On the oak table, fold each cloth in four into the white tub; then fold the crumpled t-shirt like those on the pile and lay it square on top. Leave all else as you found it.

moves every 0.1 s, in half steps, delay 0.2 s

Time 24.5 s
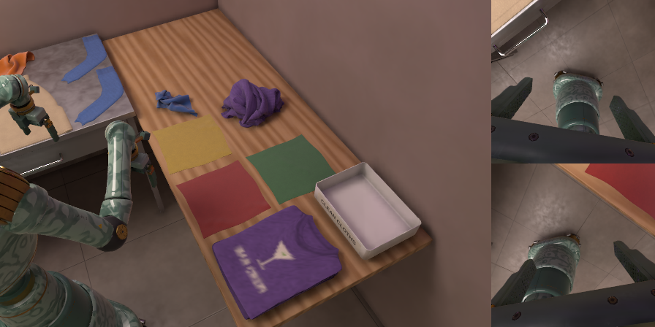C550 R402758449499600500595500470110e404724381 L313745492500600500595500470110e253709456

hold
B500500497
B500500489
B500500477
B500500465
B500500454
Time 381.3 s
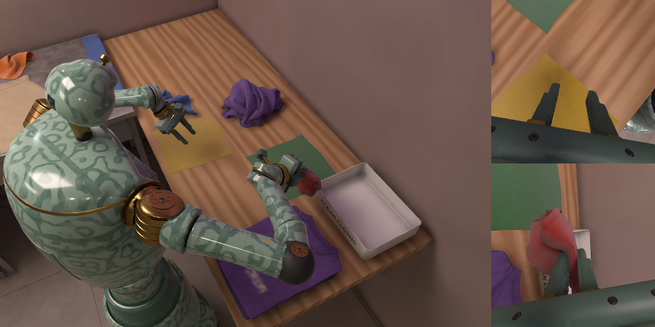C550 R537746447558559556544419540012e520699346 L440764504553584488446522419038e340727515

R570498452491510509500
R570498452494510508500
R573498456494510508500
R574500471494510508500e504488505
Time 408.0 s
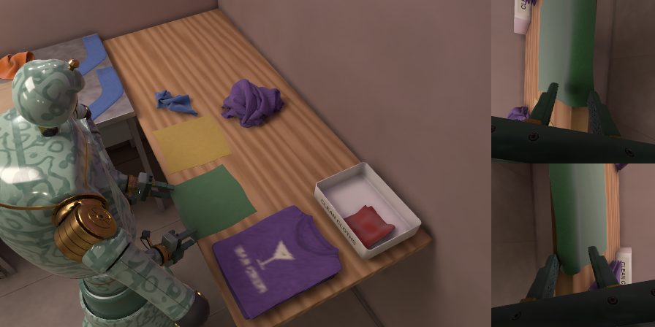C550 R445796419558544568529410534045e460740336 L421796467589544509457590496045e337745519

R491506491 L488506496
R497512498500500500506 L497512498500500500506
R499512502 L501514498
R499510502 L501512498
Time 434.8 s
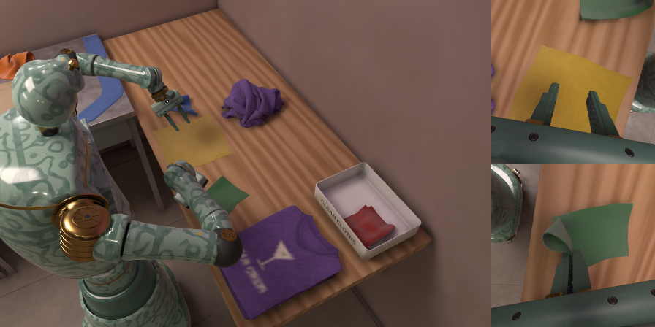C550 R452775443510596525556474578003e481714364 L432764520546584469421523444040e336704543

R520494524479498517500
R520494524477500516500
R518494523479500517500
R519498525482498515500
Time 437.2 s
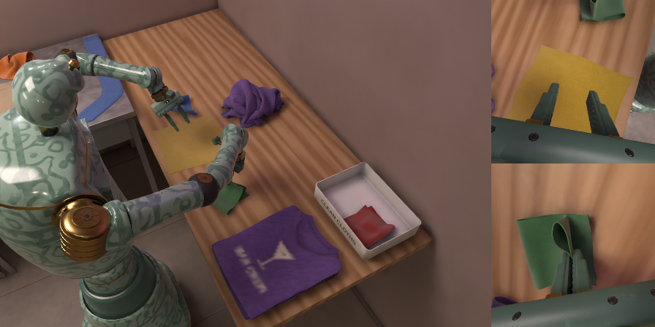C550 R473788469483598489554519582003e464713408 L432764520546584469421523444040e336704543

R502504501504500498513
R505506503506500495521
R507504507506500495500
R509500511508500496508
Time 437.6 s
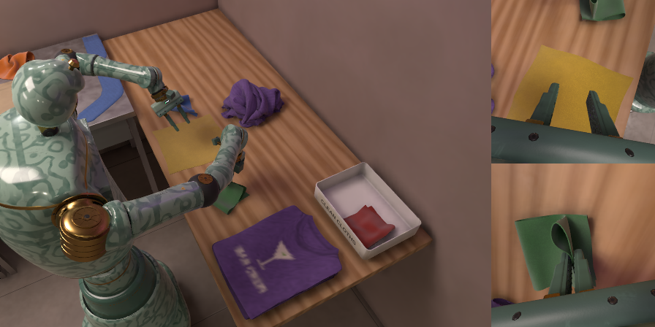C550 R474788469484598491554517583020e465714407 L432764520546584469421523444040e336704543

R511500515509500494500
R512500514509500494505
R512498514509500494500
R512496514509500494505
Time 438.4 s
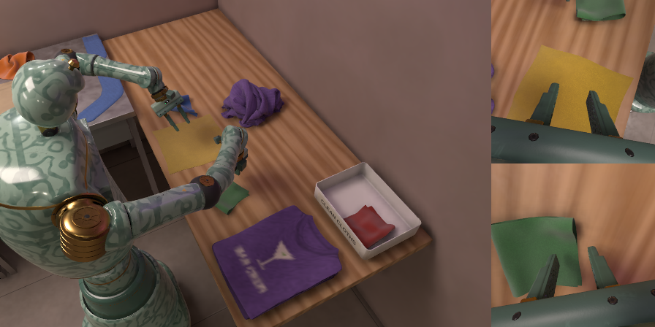C550 R479788475492600503555502584042e466714406 L432764520546584469421523444040e336704543

R498474499e518480485
R497472498501500498500
R497472498501500498500
R498474499503500500500
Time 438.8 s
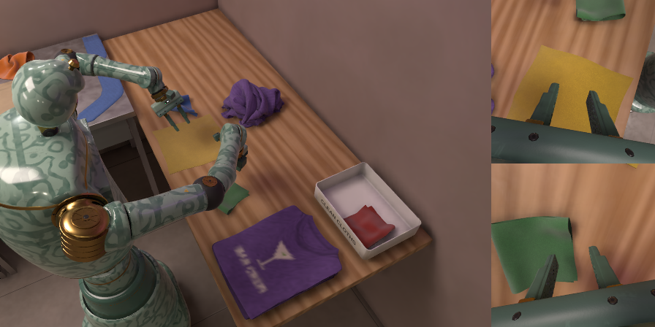C550 R479785476494600506555498584045e468711403 L432764520546584469421523444040e336704543

R500486497503500500500
hold
hold
R500498500
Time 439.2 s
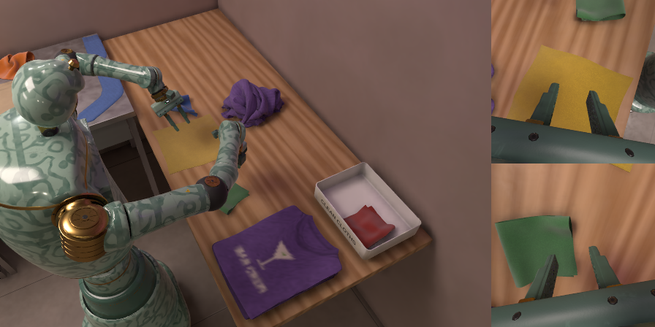C550 R479780475495600507555496584045e471709401 L432764520546584469421523444040e336704543

R497500498498500499503
R490508486497504498500
R482518473494508498500
R478522465492512497500
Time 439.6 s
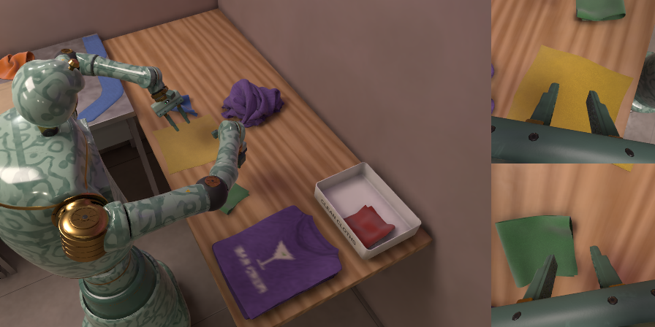C550 R478780475496600507555496583048e471709401 L432764520546584469421523444040e336704543

R475522466492512497500
R475524466492512497500
R477524467494510498503
R486526478496506499500
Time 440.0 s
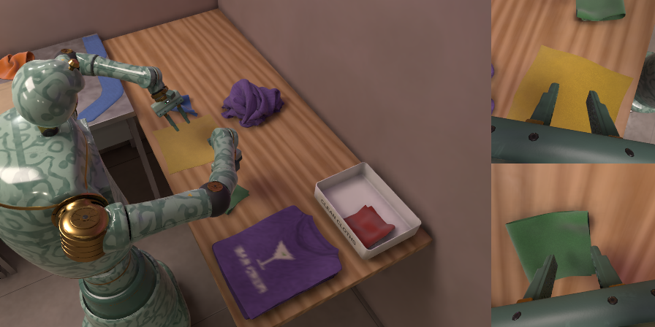C550 R474785468499600502562499579048e473710397 L432764520546584469421523444040e336704543

R494526491
R498526499
R500526500
R501528498
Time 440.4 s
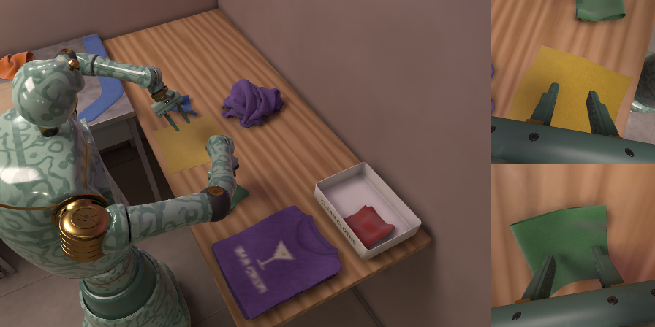C550 R471790464499600499565501576051e473712395 L432764520546584469421523444040e336704543

R501526498
R500516500
hold
R498500499500500500497
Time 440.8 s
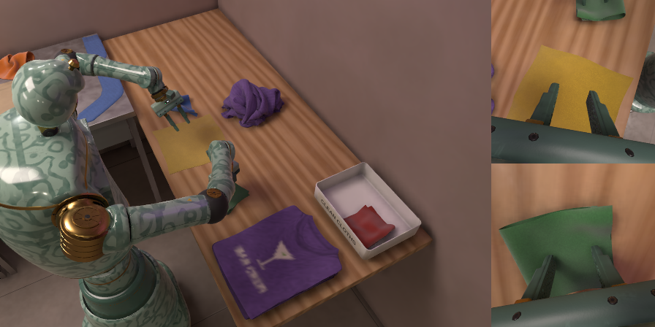C550 R472796464499600499564501576051e471716396 L432764520546584469421523444040e336704543

hold
hold
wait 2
R489502485
R478502472500502500503
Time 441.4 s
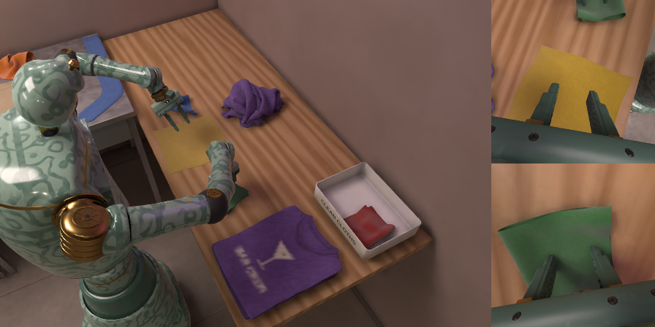C550 R471796464499600500565501576048e471716396 L432764520546584469421523444040e336704543

R474500464
R474500464
R475502466497502500497
R475502466
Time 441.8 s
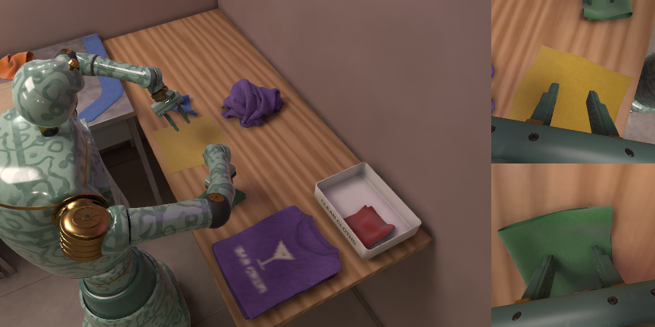C550 R468796460500600500565500576051e473716392 L432764520546584469421523444040e336704543

R474500464499500502509
R472502463
R474502464499502502500e510494478
R472502466
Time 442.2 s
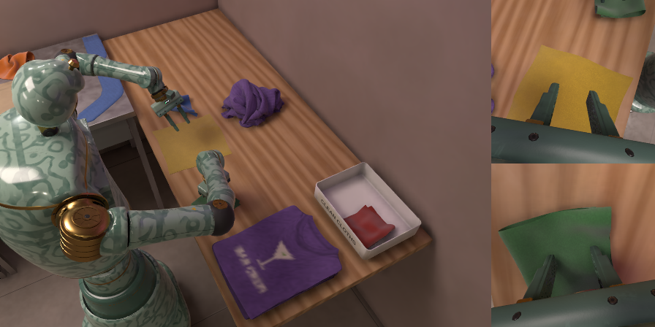C550 R464796454500600500566500575048e476716386 L432764520546584469421523444040e336704543

R474502464
R474502464
R474502464500502500500
R472502463
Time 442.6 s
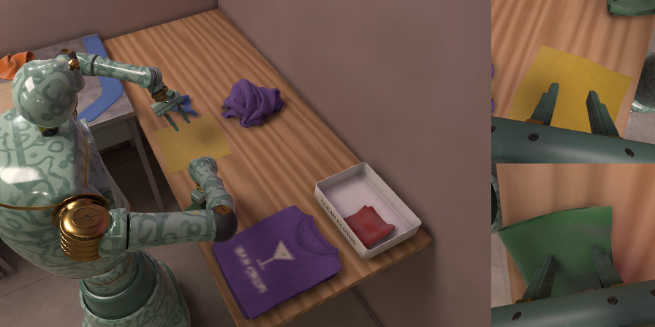C550 R457796446500600500566500575050e478715381 L432764520546584469421523444040e336704543

R474502464
R474502467
R483502479
hold
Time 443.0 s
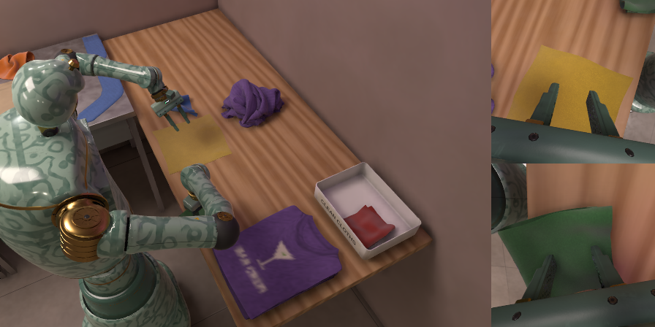C550 R452796439500600500567500574050e479715376 L432764520546584469421523444040e336704543

hold
hold
R498484496500500497500
R498468496503500492500
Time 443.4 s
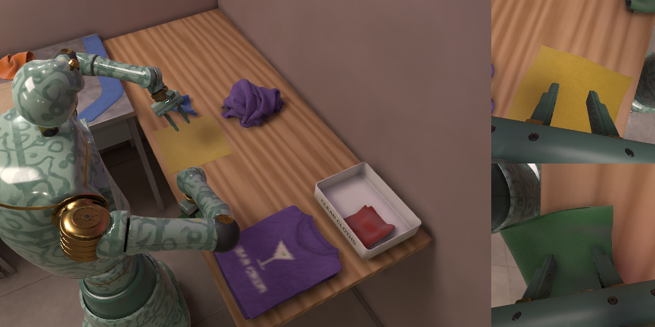C550 R450796436500600500567500574050e479715375 L432764520546584469421523444040e336704543

R500460497506500492500
R500462497507500490500
R497472493512498486500
R494484488521496483500
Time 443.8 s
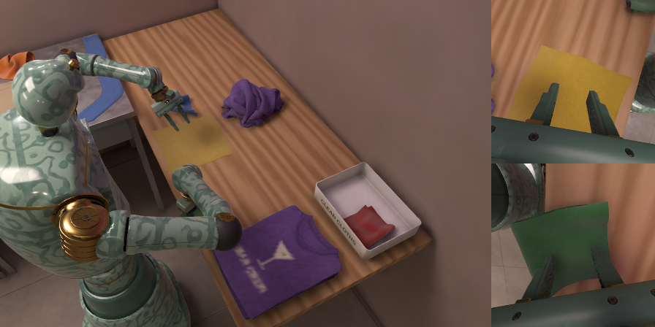C550 R450790436504600502567496574050e481712374 L432764520546584469421523444040e336704543

R493490485525496481500
R494492484525496481500
R494492484525494481500
R493490485527494480503
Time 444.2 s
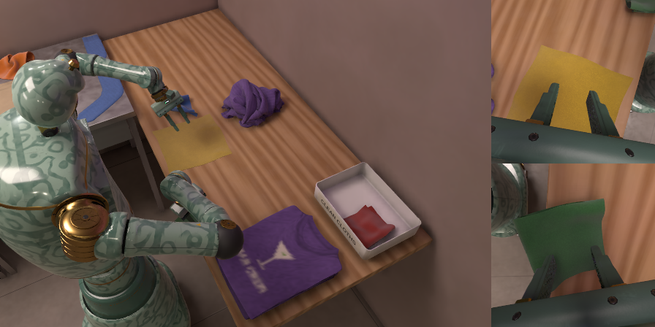C550 R449786433517597518563475573050e482711369 L432764520546584469421523444040e336704543

R493490485527494480500
R493490485527494482500
R493490483527494482500
R491490481527494480500
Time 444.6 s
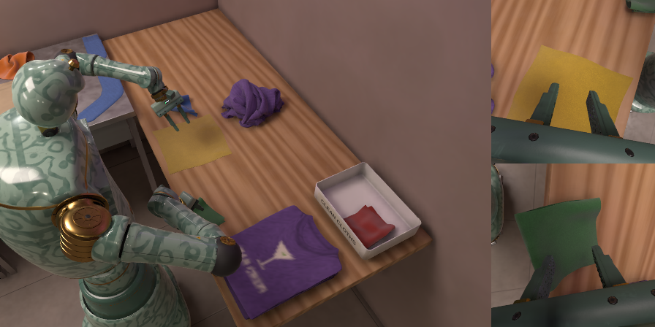C550 R448784430529588537555453569053e480716360 L432764520546584469421523444040e336704543

R481498472525496478500
R470506462525498478503
R467512457528498478500
R465512456528496478500
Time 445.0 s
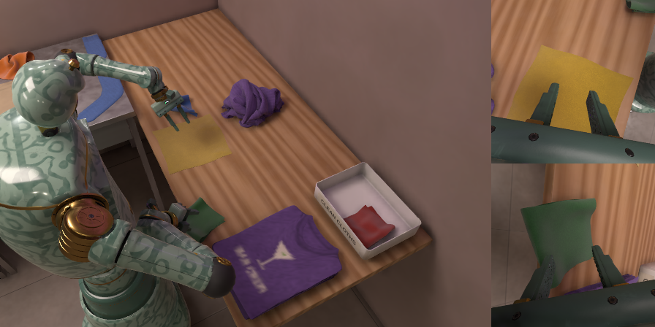C550 R445783426538575554546434560053e476722350 L432764520546584469421523444040e336704543

R463512455526496477500e449544440
R465514459525498478500e443542435
R477526474520498485500e450534453
R490542493514498490500e463528479
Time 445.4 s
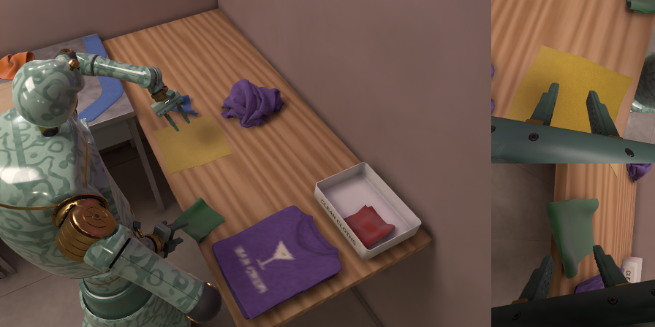C550 R438785416548557567533418546056e468732338 L432764520546584469421523444040e336704543

R499550504510498492503
R499548504510500492500
R499530502
hold
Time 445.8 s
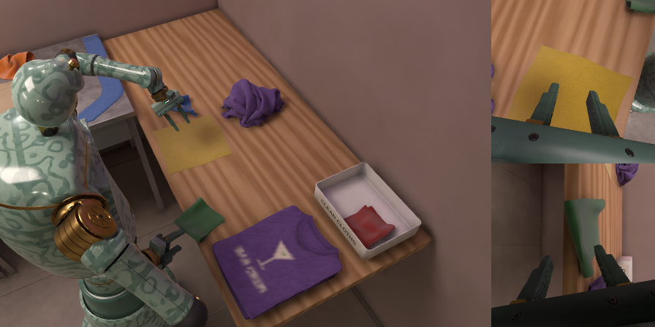C550 R436794415551546573526411537059e459738333 L432764520546584469421523444040e336704543

hold
hold
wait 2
R505498513
R513498526
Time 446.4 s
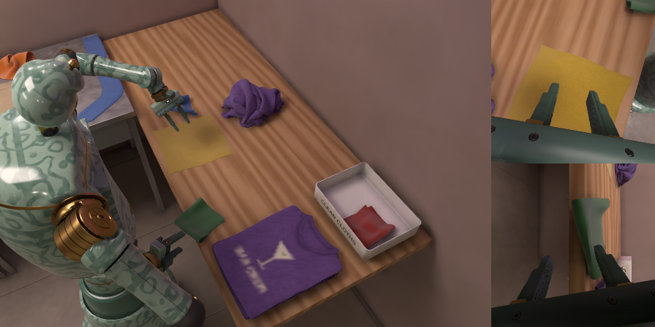C550 R435796415552544573525410536059e458740334 L432764520546584469421523444040e336704543

R517498531
R517498531
R517496531
R517496531500500500497e513498526
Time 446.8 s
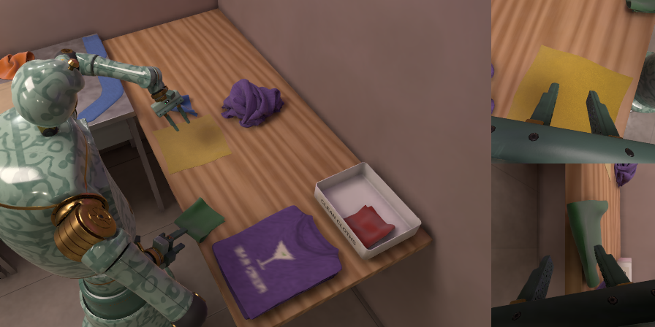C550 R438796419552544573525410536059e459741336 L432764520546584469421523444040e336704543

R517496531
R515496528500500500475
R506492512
R497488498500500500480
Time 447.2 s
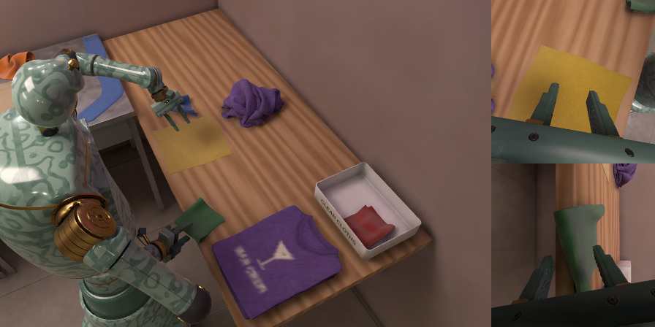C550 R441796426552544573525410536056e461741341 L432764520546584469421523444040e336704543

R496492495
R501494496500500500485
R496504492
R494506491
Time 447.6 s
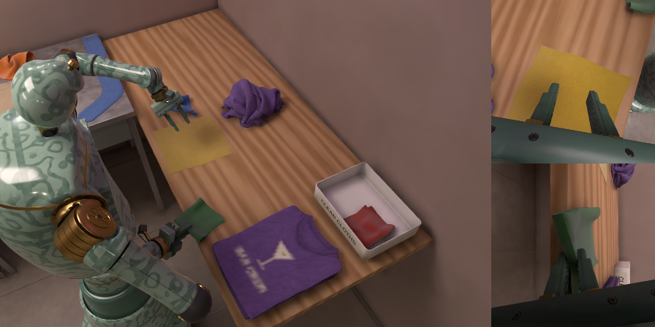C550 R442794427552544573525410535014e461740341 L432764519546584469421523444040e336704543

R496502495
R500498497
R500496500
hold
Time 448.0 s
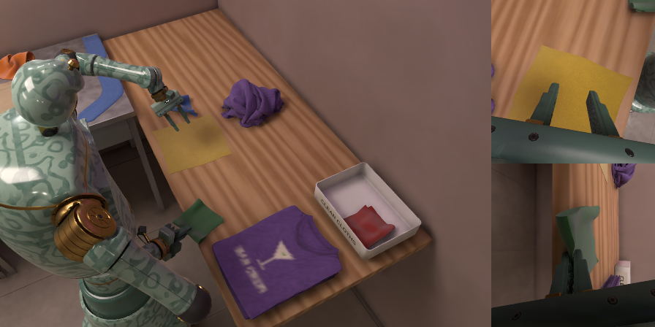C550 R441795426552544573525410535004e461740340 L432764520546584469421523444040e336704543

hold
R500500500
R500498500
R503490502
R505482506
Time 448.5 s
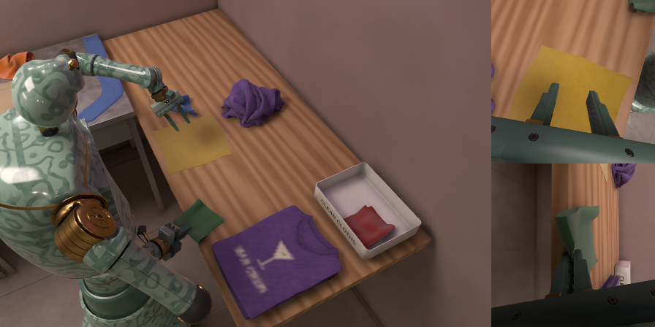C550 R441794426552544573526410536004e461740340 L432764520546584469421523444040e336704543

R507478507
R507476507
R507476507
R510476507e514488505
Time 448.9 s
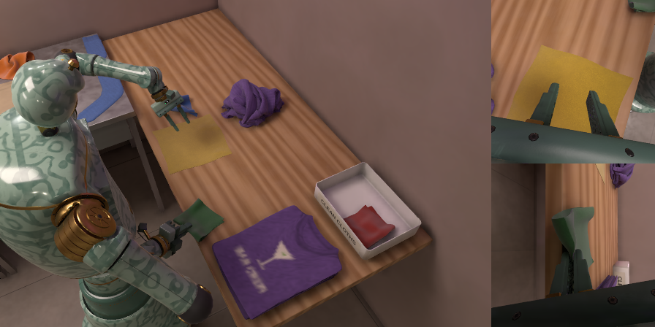C550 R442792427552544573526410536004e462739340 L432764520546584469421523444040e336704543

R521470508497504500500
R535464510495506504500
R542460510493508507500
R542458510493510507500
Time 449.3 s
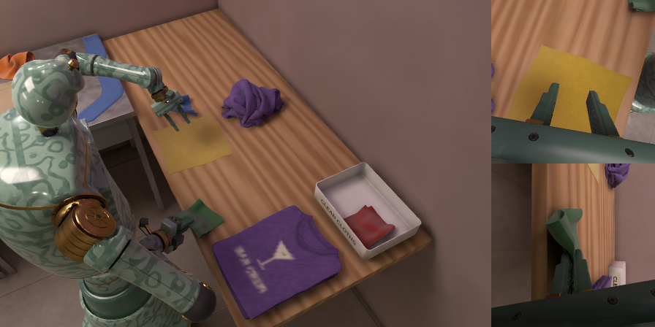C550 R445786429553545572526411536004e464737341 L432764520546584469421523444040e336704543

R542458510494510505500
R543458508494510505500e524470504
R543458508494508505500
R542458510493508507500
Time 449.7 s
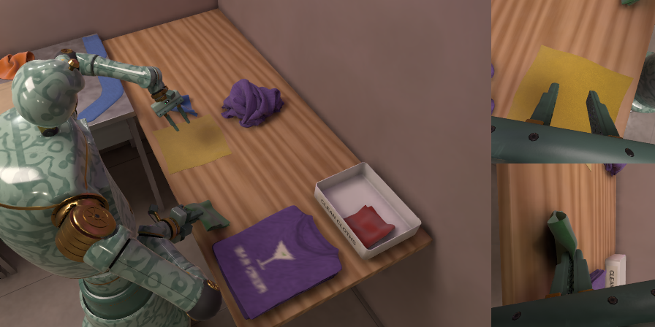C550 R454778431555551567532414539004e468732340 L432764520546584469421523444040e336704543

R542458510493510507500
R545458509493512507500
R550462506495516507500
R558464501495522507500
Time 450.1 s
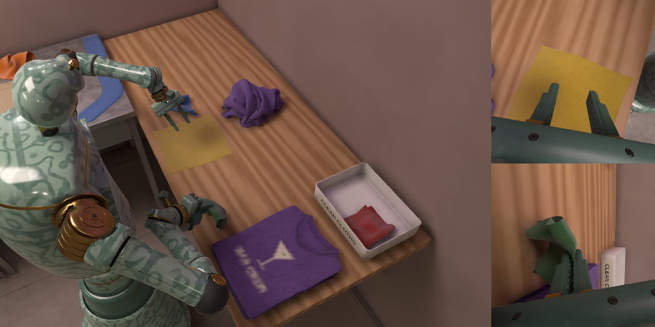C550 R463769433556557560539418541004e473725341 L432764520546584469421523444040e336704543

R562466499494526508500e519474515
R563466500496526509500
R563466500496526509500
R562468499496526509500
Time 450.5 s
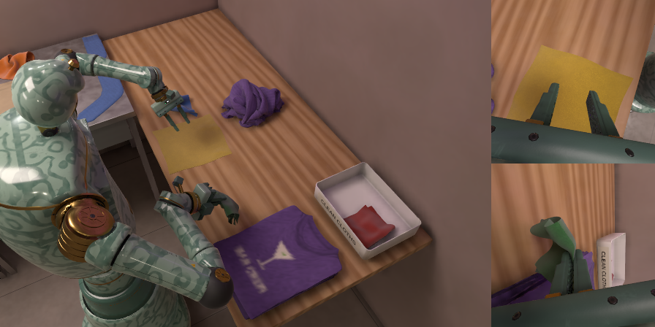C550 R475762434561562549549422539004e476720343 L432764520546584469421523444040e336704543

R562466499496526509500
R559466500495526507500
R559466500495526507500
R559466500496526509500
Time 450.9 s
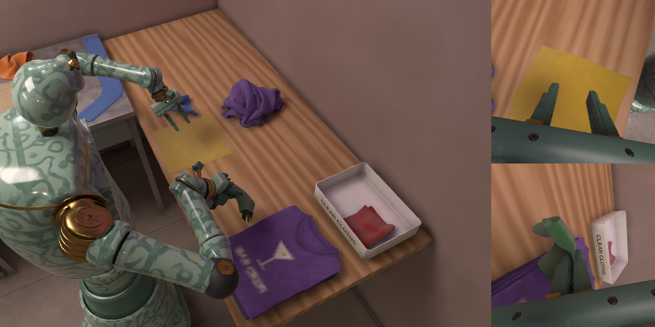C550 R488755434564568536560427531004e479715347 L432764520546584469421523444040e336704543

R560466501496524509500e514466525
R557468499497524508500
R534480500497516505500
R511492498499506502500
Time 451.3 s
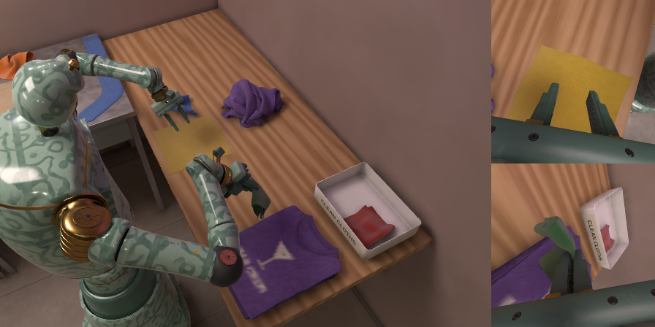C550 R501748434565573521569431521004e482710352 L432764520546584469421523444040e336704543

hold
hold
hold
hold
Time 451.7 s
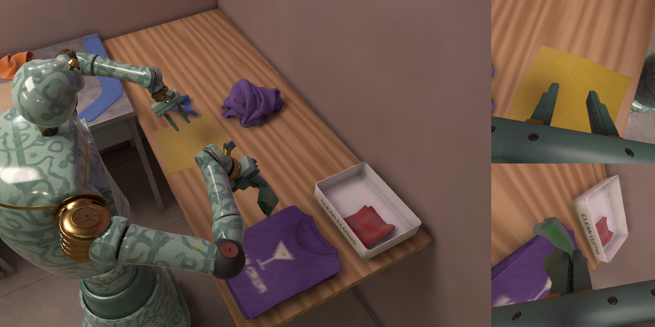C550 R506746434565574516572433517004e483708354 L432764520546584469421523444040e336704543

hold
R498500499
hold
hold
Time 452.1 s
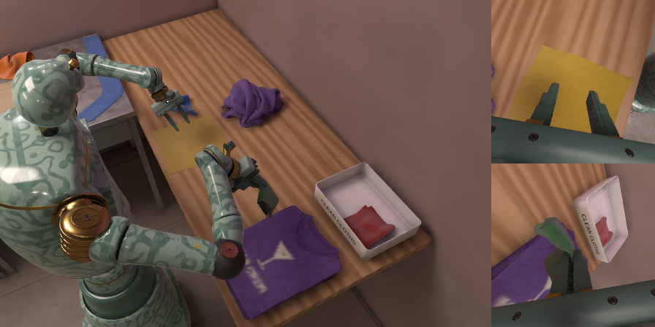C550 R506746434565574516572433517004e483708354 L432764520546584469421523444040e336704543

hold
hold
B503497509
B508491524
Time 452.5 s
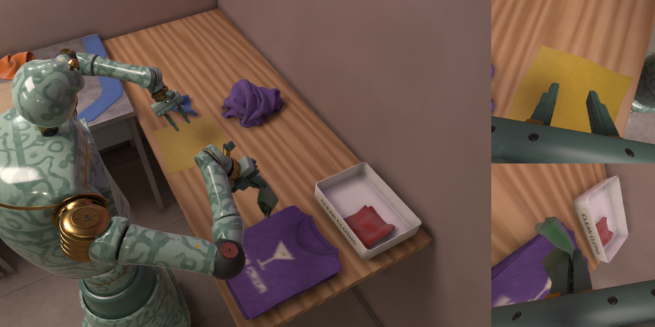C550 R506746434565574516572433517004e483708354 L432764520546584469421523444040e336704543

B513484541
B517480555
B521477564
B522475568
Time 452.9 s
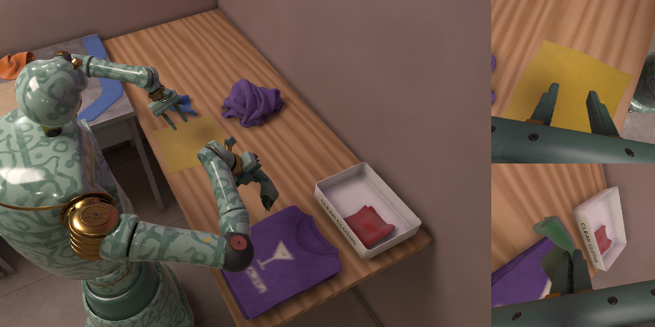C550 R508746441564574520571433522004e490708360 L429764522548584472425523438040e332704539

B521476567
B519479560
B516482549
B510488533
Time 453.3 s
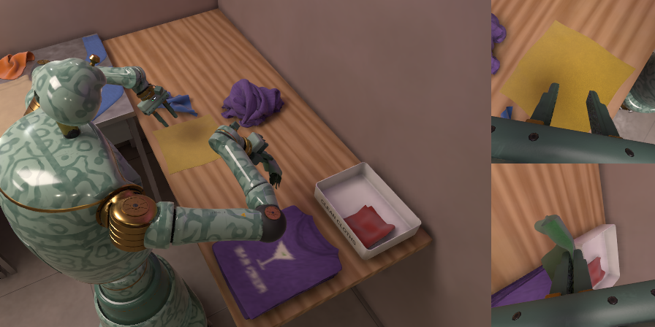C550 R512746463559574532565433535004e510708380 L419764527552584482438523425040e320704526

B504494514
hold
hold
hold
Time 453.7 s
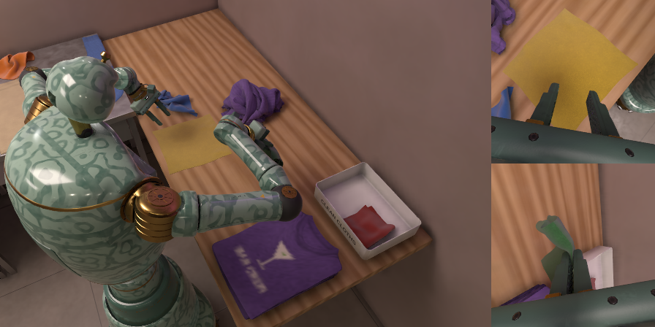C550 R512746475555574538562433542004e518708392 L413764529553584487445523419040e315704518

hold
hold
R533498491499500502500
R569500485498500503500
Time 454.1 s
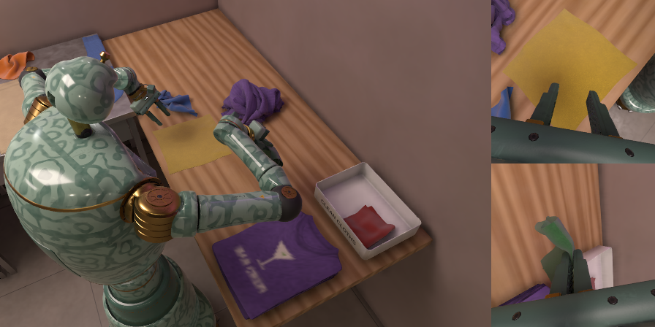C550 R512746475556574538561433541004e518708392 L413764529553584487445523419040e315704518

R584502481
R584502481498500503500
R583500483498500503500
R583500483498500503500
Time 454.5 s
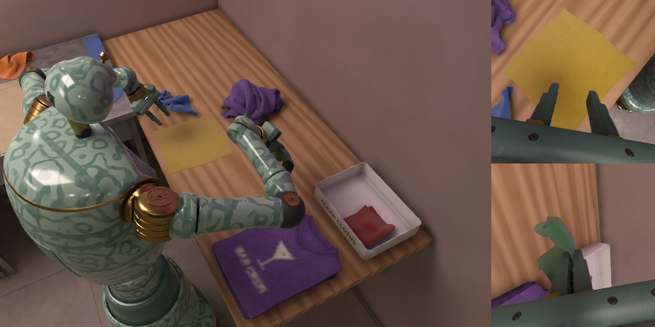C550 R523747472554575537563434542004e520707385 L413764529553584487445523419040e315704518

R583500480498500503500
R583500480498500503500
R581500481498500503500
R583502483499500504500
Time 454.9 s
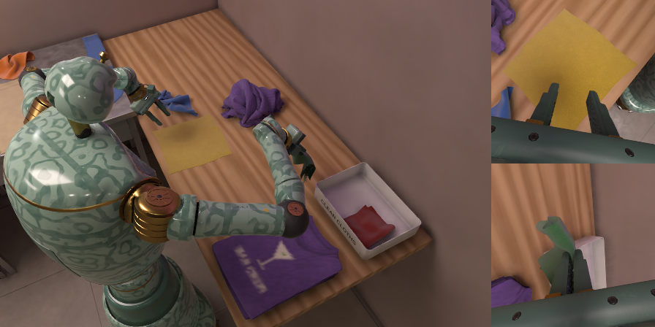C550 R541747469552578535564437544004e521705378 L413764529553584487445523419040e315704518

R582500484499500504500
R583500483498500503500
R581500481
R581502481498500503500
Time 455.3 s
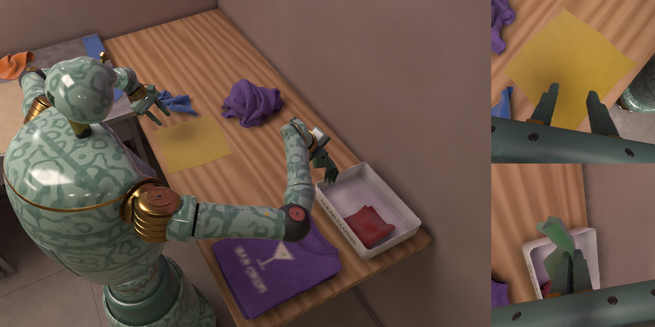C550 R559748465550580534566440544004e522704375 L413764529553584487445523419040e315704518

R580502483498500503500
R579502485498500503500
R580502483498500503500
R575500484498500503500
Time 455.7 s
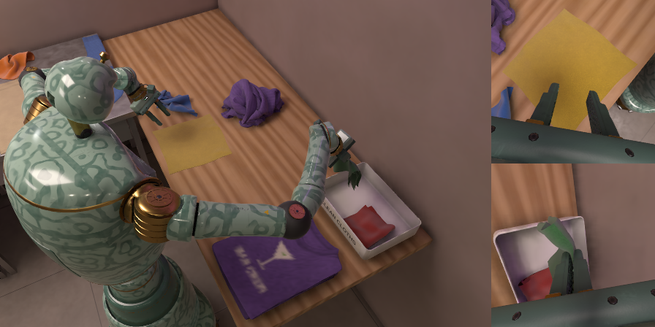C550 R576748462548582533568442546004e522703377 L413764529553584487445523419040e315704518

R547498489
R515500496
hold
hold
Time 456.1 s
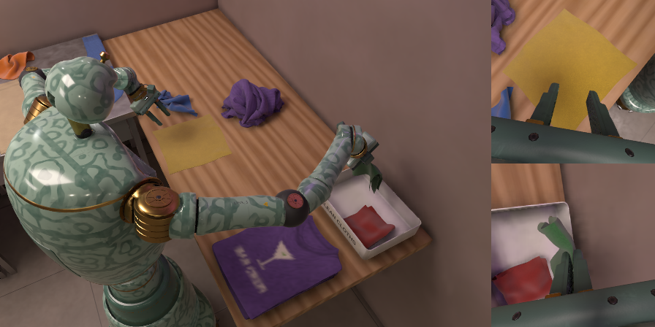C550 R591749459546583532569444546004e521702384 L413764529553584487445523419040e315704518

hold
hold
R497498500
hold
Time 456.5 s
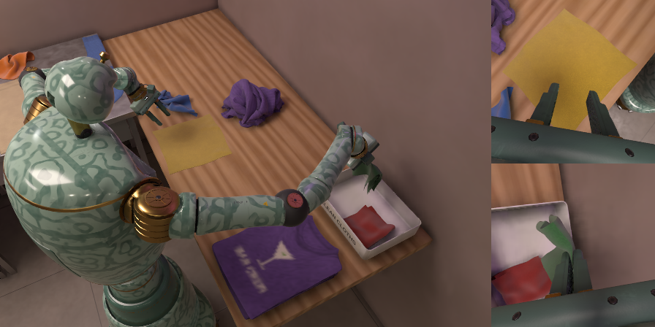C550 R591749459546583531569444546004e521702384 L413764529553584487445523419040e315704518

R499498502
hold
hold
hold
